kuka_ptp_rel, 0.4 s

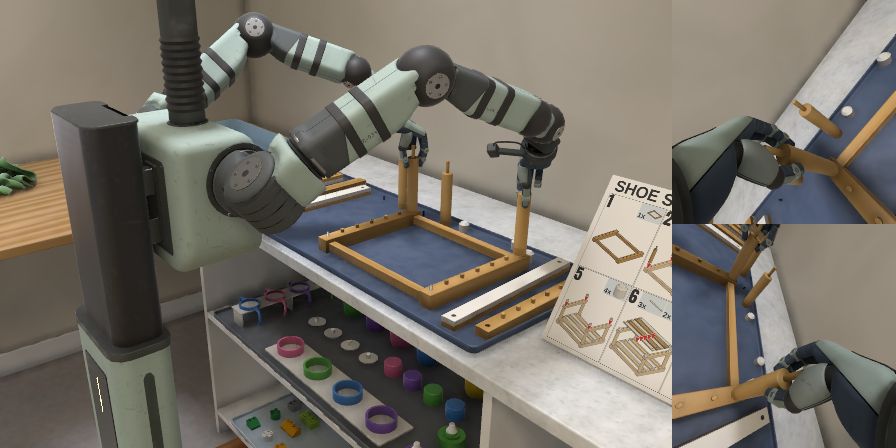R joints 132 20 -3 70 -26 -38 -40, 630 -267 158, -1 0 -100, 75 66 -1, 20, tips 12 23 104, 19 56 105, 5 56 105, -8 34 53. L joints 131 2 37 79 36 -12 -12, 631 58 159, 0 1 -100, -100 8 0, 20, tips 13 -23 104, 20 -56 106, 5 -56 105, -8 -34 55. Torso joints 675. Base. Camera -428 -1072 634, 55 75 -38, 80 -60 -2

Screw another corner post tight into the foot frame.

R: PTP_REL {A1 6.72, A2 -12.81, A3 4.18, A4 15.15, A5 34.49, A6 19.10, A7 39.56}
R: GRIP(4.6)
R: SET_middle({middle_x 0.9, middle_y -1.6, middle_z -0.6})
R: SET_ring({ring_x 0.0, ring_y 0.0, ring_z -1.6})
L: PTP_REL {A1 -5.79, A2 6.88, A3 -5.12, A4 -10.38, A5 -27.36, A6 -21.68, A7 -38.22}
L: GRIP(4.4)
L: SET_thumb({thumb_x 0.0, thumb_y -3.1, thumb_z -0.5})
L: SET_index({index_x 0.0, index_y 1.7, index_z 0.0})
L: SET_middle({middle_x 0.0, middle_y 1.9, middle_z 0.4})
L: SET_ring({ring_x 0.0, ring_y -0.1, ring_z -1.4})
SET_torso({t1 1.3})
